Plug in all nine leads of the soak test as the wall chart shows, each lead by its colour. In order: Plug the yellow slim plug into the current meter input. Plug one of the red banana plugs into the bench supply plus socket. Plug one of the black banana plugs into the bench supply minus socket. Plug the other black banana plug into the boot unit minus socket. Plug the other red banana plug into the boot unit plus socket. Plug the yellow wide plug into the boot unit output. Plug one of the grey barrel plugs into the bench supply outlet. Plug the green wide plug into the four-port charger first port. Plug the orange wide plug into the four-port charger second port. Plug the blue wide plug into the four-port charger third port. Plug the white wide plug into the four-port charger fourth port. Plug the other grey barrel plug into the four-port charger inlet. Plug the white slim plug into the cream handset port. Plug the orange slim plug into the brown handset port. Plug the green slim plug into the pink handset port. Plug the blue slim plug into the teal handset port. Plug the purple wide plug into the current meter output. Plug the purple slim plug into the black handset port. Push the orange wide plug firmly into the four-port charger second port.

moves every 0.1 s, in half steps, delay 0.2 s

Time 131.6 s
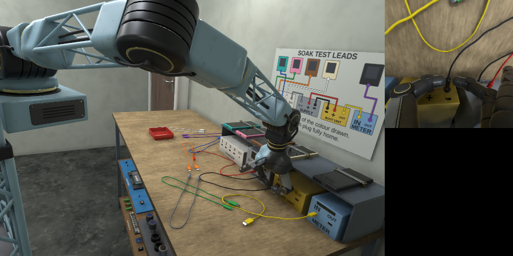C519 R578615435513597522451487586014t500480658i530622659m500518660r470625657e486498356

Rr500502498
hold
hold
hold
R500500500
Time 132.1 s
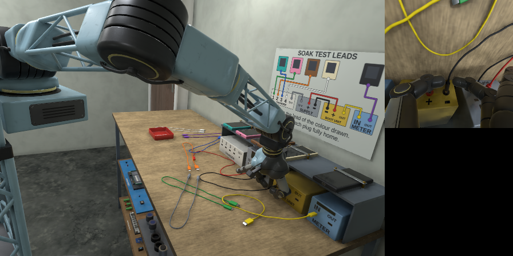C519 R576616435518594529449484584013t500480658i530623658m500517660r470623659e482500351

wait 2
R498502500t500504500m500497500r500502498
R496504498t500505500m500495500
Rm500495500
Rt500504500m500495500
Rt500504500m500495500
R502500502t500504500m500498500
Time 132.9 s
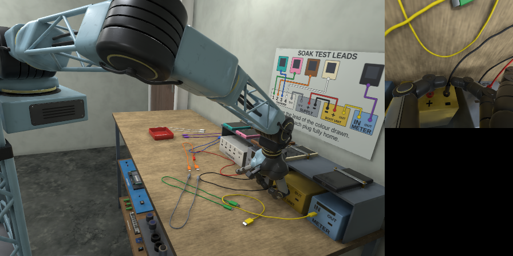C519 R576617434518594529449484584004t500485658i530623658m500512660r470622660e482500350

R502498504500500502500t500501499i500501499m500497498
R502496506498498504500t500504497i500498502m500492495r500499500
R504496506t500506496i500494505m500487493r500496504
R508498505t500507496i500491507r500493506
R510498505i500491507r500493505
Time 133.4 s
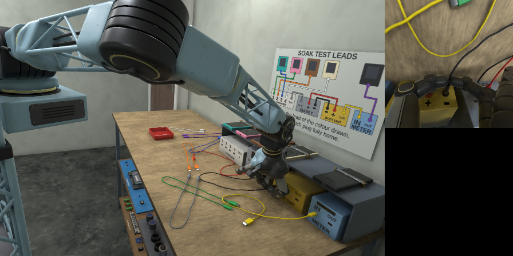C519 R576617435516595528448484584000t500487658i530620661m500510660r470618663e483500352

R510498505i500494504r500493505
R509498507i500498502r500493504
R511500507r500493504
R513500507i500501499r500493504
R513498507i500499501r500492504
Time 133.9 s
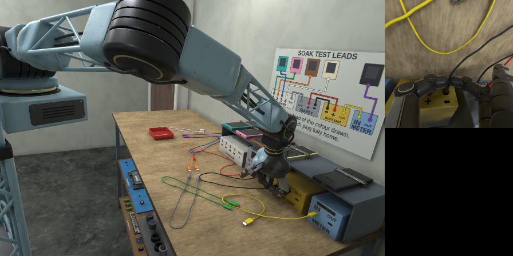C519 R577617435516595528449484584000t500487657i530608671m500510660r470608670e484500352

R513498507i500496502r500493504
R513498507i500497502r500493503
Ri500498501r500494503
R511498507i500497501
hold
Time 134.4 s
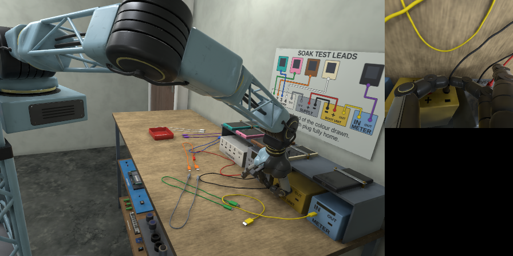C519 R578617436516595528449484584000t500487657i530605672m500510660r470600674e484501353

Ri500497502r500495502
R511500507498500500500i500495502
hold
R513498507i500498501
Ri500497501
R515498507
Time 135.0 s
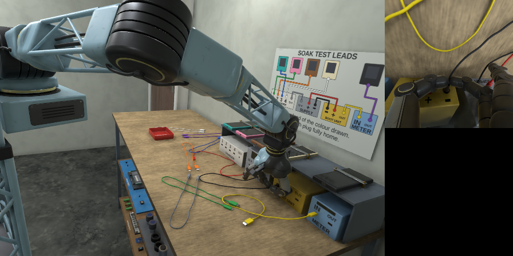C519 R578617436516594528449483584000t500487657i530598675m500510660r470598674e484501353

hold
hold
R513498507
Rt500505497i500502499m500490494r500499501
R510498505t500500499i500513494m500497497r500509495e504504504
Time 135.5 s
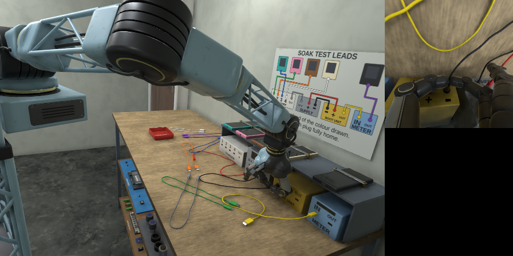C519 R579617436516595528449483584000t500487657i530595676m500510660r470598675e484501353

R506498502t500493501i500522487m500506500r500516491
R502498502t500490502i500525483m500509500r500525484
R500500500t500490502m500509501r500519487
R496502500t500494501r500512491
R492494497t500498500i500503497m500502500r500505495
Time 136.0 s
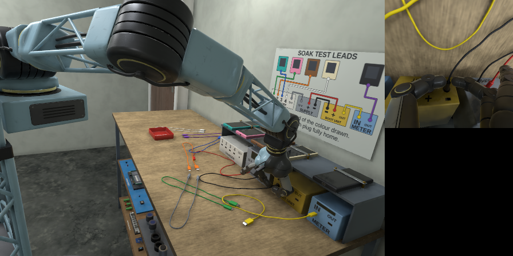C519 R579616436516595528449484584013t500481658i530619662m500517660r470616664e484501353

R484478495r500502498
R471466492500502500500
R450466492500506500500e470456473
R430474494500512500500e464442473
R414480497500522500500e463426481
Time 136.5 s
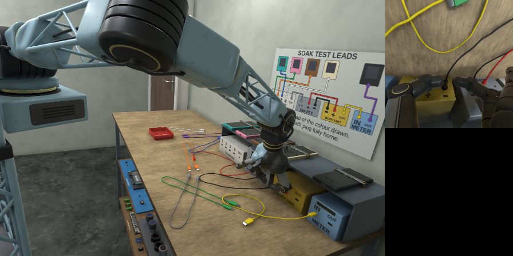C519 R573611434517595527450485585020t500477658i530624657m500520660r470625657e480494350

R408486499498530500500e466414493
R414490499498532500500e474420504
R424492500500534500500
R433494505500534500500
R441494515498532500500e493466511
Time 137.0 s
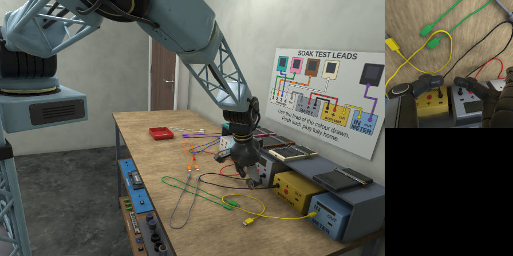C519 R551608433525595521474486595020t500477658i530624657m500520660r470625657e473473349

R446496522498532500500e498488504
R448498526498536500500e505496508
R453496538498538500500e518498524
R456498553498540500500e531506535
R461498559496546500500e545514544
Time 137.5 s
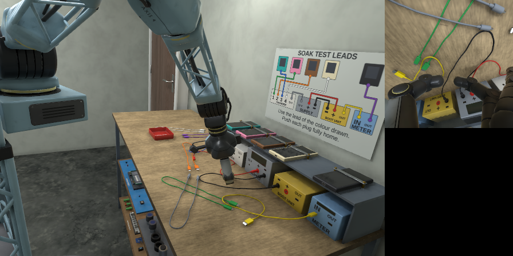C519 R537606439531594511505487599020t500477658i530624657m500520660r470625657e473468352

R464500567496550500500e554522555
R466500573496552500500e560526571
R466500575496554500500e563524585
R466500577496556500500e564526596
R467500580496556502500e562528601
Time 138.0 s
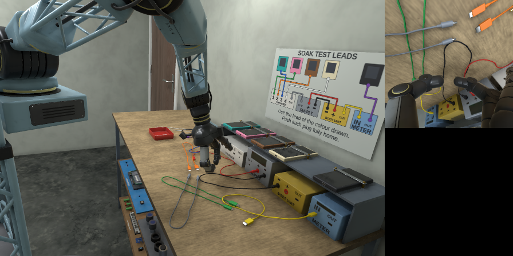C519 R528606454533594496544489589020t500477658i530624657m500520660r470625657e483473363

R465500579496556502500e556528603
R463500581496554502500e550528604
R463500585496554502500e545530608
R464502591496554504500e541534610
R470504594496550504500e535536609
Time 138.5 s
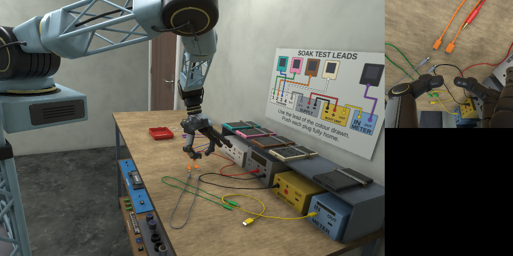C519 R519606474525594478582492557020t500477658i530624657m500520660r470625657e498479388

R476508596498546502500e528536603
R485510589498538502500e521534590
R492512580498528502500e516534580
R499510564500518500500e511530563
R500510548500512500500
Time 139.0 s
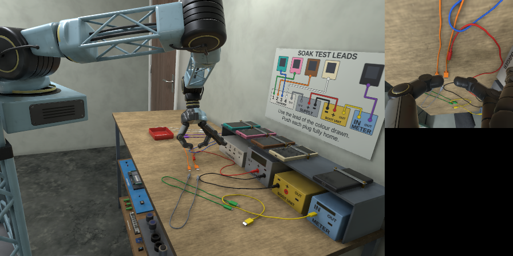C519 R512608500510594467598495517020t500477658i530624657m500520660r470625657e507490420

R502506530
R503504514
R500500504
hold
R500500500
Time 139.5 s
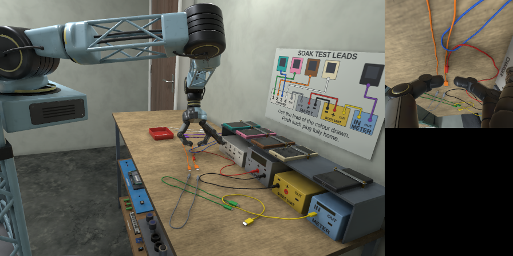C519 R512610507508594466599495511020t500477658i530624657m500520660r470625657e508493427

hold
hold
R500500500500502500500
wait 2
R501514492500502500500
R499528486500506500500
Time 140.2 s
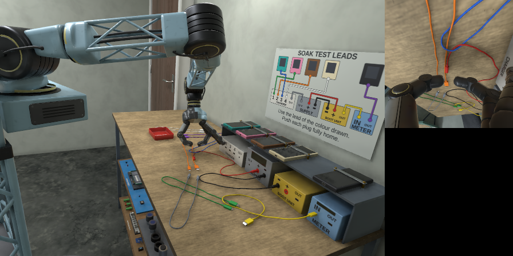C519 R512610507508594466599495511020t500477658i530624657m500520660r470625657e508493427

R499538484500508500500e503524488
R499538488502508500500e503526488
R501534492e503522492
R500528494500502500500e502516500
R498522498e502514500
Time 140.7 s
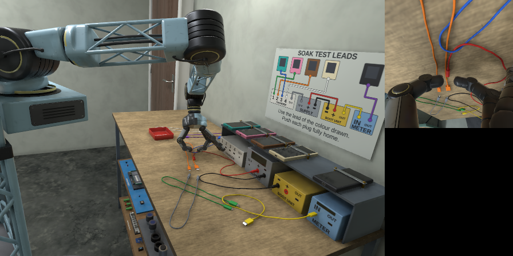C519 R512617504506594466600495506020t500477658i530624657m500520660r470625657e508498425

R500516500e502512500
R506508500500498498500e502508504
R512504501500494498500
R516500501500490500500
R516498501500488500500
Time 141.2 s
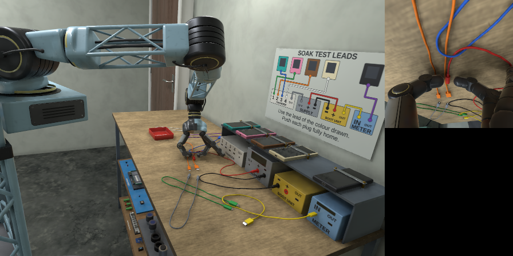C519 R513622504507594466600495506020t500477658i530624657m500520660r470625657e509501426

R518498501500488500500
R518500503500490500500
R518500503500490500500
R514500501500492500500
R508504501
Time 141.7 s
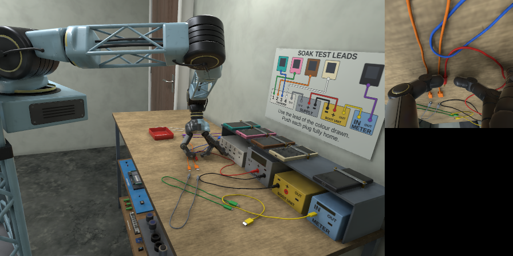C519 R517622504510594467599495516020t500477658i530624657m500520660r470625657e509500427

R502508500i500501500
R500510500i500502498e500510494
R498508500
R498506500500500500500i500503497
R500506500i500503498
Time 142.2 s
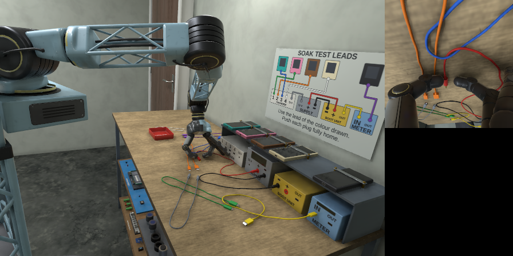C519 R519623505511594467598495518020t500477658i530622659m500520660r470625657e509501427

Rt500500501
hold
Ri500503497
hold
Ri500504496
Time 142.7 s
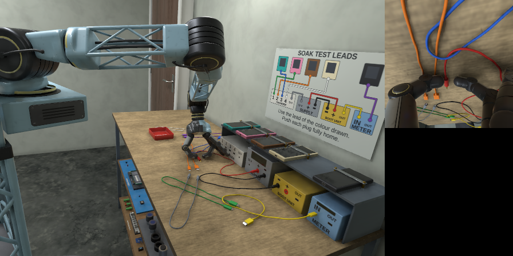C519 R518624505511594468598495518019t500478657i530623658m500520660r470625657e509502426

hold
Rt500499502i500504496
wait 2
R496504500t500502501i500502498m500497500
R492504499t500504501i500501499m500495500
R492504499
Rt500503501m500495500
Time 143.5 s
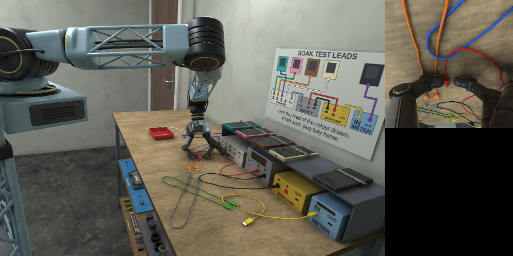C519 R518624504511594468598495518016t500480657i530625656m500519660r470625657e509502426

Rt500503501m500495500
Rm500495500
Rt500503500m500495500
Rt500499500m500499500
Rt500501499i500498502m500497498r500499501
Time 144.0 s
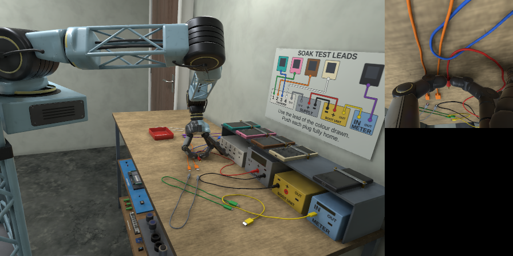C519 R517624504511594468598495519005t500484658i530625656m500512660r470625657e509501426

Rt500503499i500496503m500494497r500494505
Ri500495505r500493506
R500502500t500503499i500494505r500492506
R500500498t500504499i500492506m500494497r500492506
R500494498t500504498i500492506m500493496r500492506
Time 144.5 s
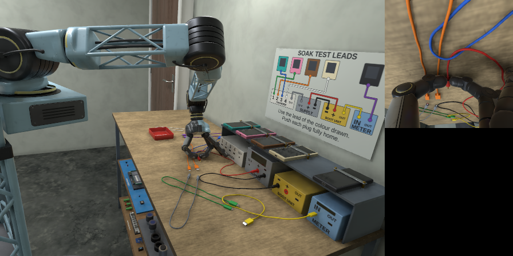C519 R517624505511594468598495519004t500484657i530622659m500511660r470618663e509501426

R498486498t500505498i500492506m500492496r500492505
R498480500i500492506r500492505e500494496
R498476500t500504498i500492505m500494497r500492505
R500476500t500503499i500492505m500496498r500492504
R500484500i500493504r500497501
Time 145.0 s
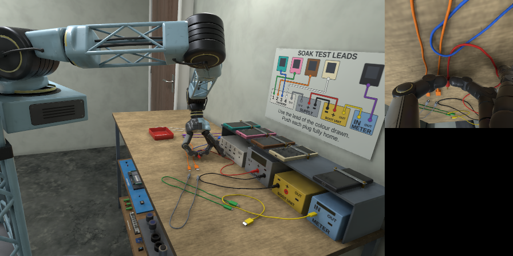C519 R517620504511594468598495518003t500484658i530612666m500511660r470607670e509499426

Ri500496503r500502499
Ri500499501r500505498
hold
R500498498i500502499m500495497r500502499
R507494485t500505497i500499501m500492496r500498501
R519488465t500506497i500495503m500491495r500496502e497490468
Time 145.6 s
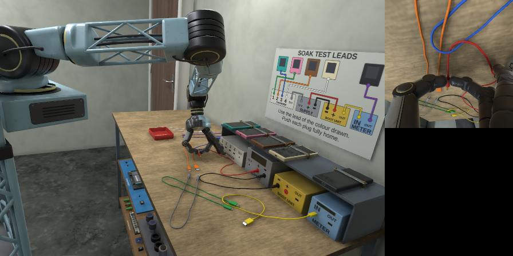C519 R517618504511594467598495518003t500484658i530605671m500511660r470606671e509497425

R529482444i500494503r500494503e493482443
R536478431500498500500i500495503r500494503e490474431
R538476425500488500500i500495502m500490495r500494503e486466427
R541476421500478500500i500495502r500495502e482464422
R543476415500468498500t500507496m500488494e477464416
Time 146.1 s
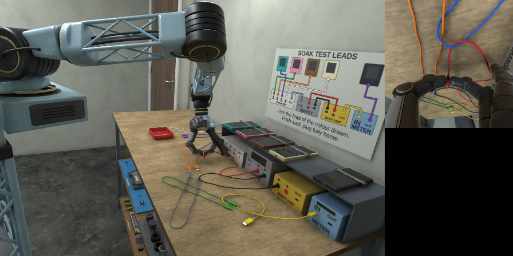C519 R523614494511594468598495519003t500484658i530601673m500511660r470600674e507494415

R543478411500458498500t500509495i500497501m500486492r500498501e471462409
R542480407500452498500t500510494m500485491e464458403
R539484409502448498500t500511493m500483489e458462400
R537486411502444498500t500513493m500481488e452466400
R535490415502444498500t500513492m500480487r500499500e450472404
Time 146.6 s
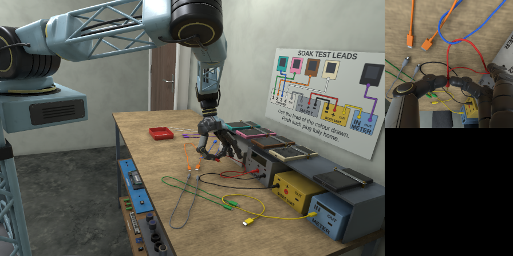C519 R534609472522594473587494549003t500484659i530595676m500511661r470595676e501484393

R533492416502444498500e445474405
R531494418502444500500t500513492e443478409
R529496418502444500500e439480411
R531498420502444498500e439484417
R531498420502444498500e441476433
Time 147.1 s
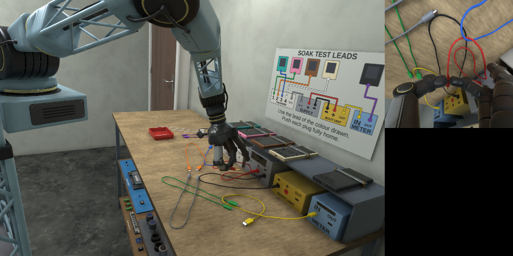C519 R544606450532594489552492585003t500485659i530595676m500511661r470594676e487476368

R529498420504446500500e449452464
R526498430504454500500e461438491
R523498440502462500500e475444506
R520498445502466500500e483456511
R520498445502468500500e481480492
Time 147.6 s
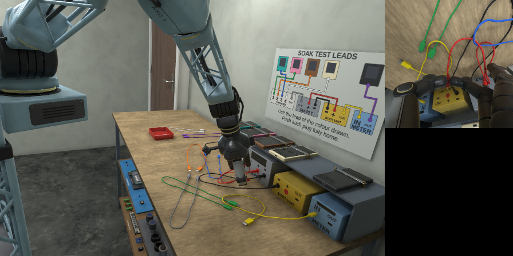C519 R551606430533594508506490599003t500485659i530595676m500511661r470594676e474467355

R522498446502470500500e477514464
R524498446500472500500e473540442
R524500450500470502500e473558436
R532506471502466502500
R545510496502466500500
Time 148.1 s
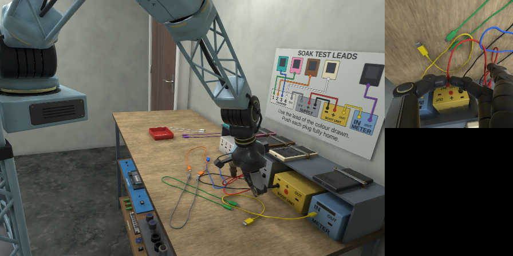C519 R557605416530594518477489597003t500485659i530595676m500511661r470594676e468465349

R544520528500474500500
R540526549500482500500
R540530549
R546532532t500510494i500499501m500484491r500499501e540544527
R541526519t500509495m500487492
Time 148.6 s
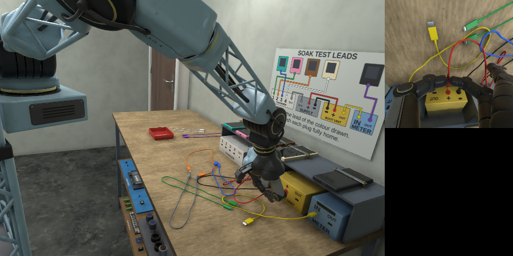C519 R568610419522594526453487587003t500485659i530595676m500511661r470594676e474484345

R529516512t500510494m500485491
R515506507t500509495m500486492
R506502502t500507496m500489494
hold
Rr500501500
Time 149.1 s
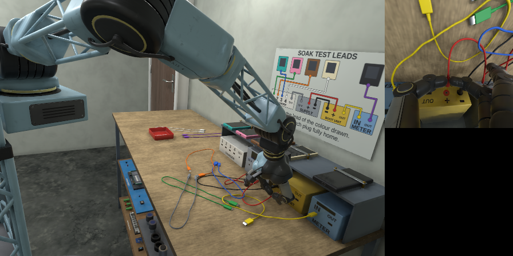C519 R576615423522594526453487587003t500485659i530594677m500511661r470593677e479490349

hold
hold
hold
R500500500500498500500
hold
hold
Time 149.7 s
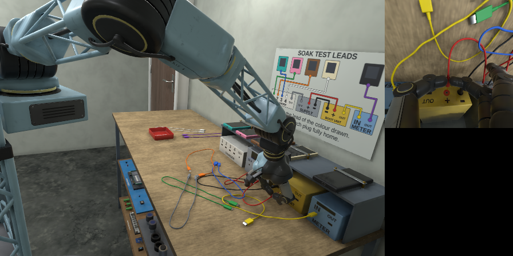C519 R576615423523594526453488587003t500485659i530594677m500511661r470595677e478490349

hold
R506500502t500508495i500501500m500487492r500500499
R510500505t500509495
R513500507m500486492
R513500507
R513500507
